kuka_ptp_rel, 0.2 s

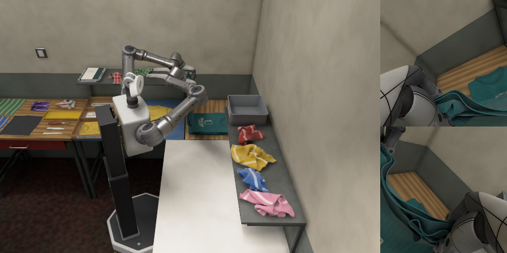R joints 109 4 -77 90 66 -97 112, 542 272 369, 5 -1 -100, 99 -9 5, 1, tips 16 38 136, 25 55 136, 2 55 137, -12 48 130. L joints 117 98 -122 115 82 -38 37, 624 465 366, 5 0 -100, -99 13 -5, 2, tips 16 -38 136, 26 -54 136, 6 -58 136, -11 -54 131. Torso joints 754. Base. Camera -206 -1440 1485, 32 73 -61, 92 -40 0

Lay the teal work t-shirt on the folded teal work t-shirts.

R: PTP_REL {A1 -1.37, A2 -0.81, A3 -1.25, A4 0.12, A5 -1.35, A6 0.56, A7 0.96}
R: GRIP(0.0)
R: SET_thumb({thumb_x -2.0, thumb_y -13.8, thumb_z 8.9})
R: SET_index({index_x 2.4, index_y 7.7, index_z 5.0})
R: SET_middle({middle_x -0.3, middle_y 5.0, middle_z 3.3})
R: SET_ring({ring_x -0.1, ring_y 0.8, ring_z 0.9})
L: PTP_REL {A1 -2.25, A2 -0.15, A3 -0.46, A4 0.40, A5 -2.86, A6 2.16, A7 1.87}
L: GRIP(0.0)
